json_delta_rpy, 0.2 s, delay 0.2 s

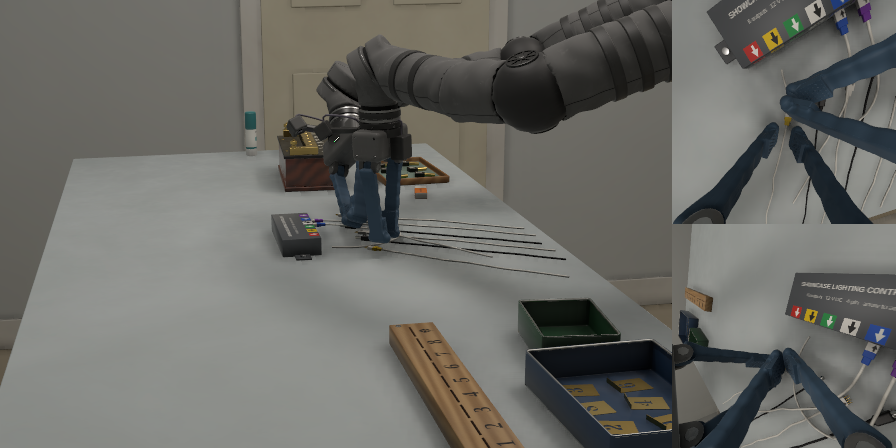R 631 7 847, -12 70 -71, 57 -53 -62, 0. L 582 35 833, -3 0 -100, -39 -92 1, 16. Camera 464 1691 1284, 11 -96 -26, -99 -11 -1

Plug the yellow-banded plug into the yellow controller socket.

{"right": {"position": {"x": -0.2, "y": -0.4, "z": -0.6}}, "left": {"position": {"x": 0.0, "y": -0.1, "z": 0.0}}}
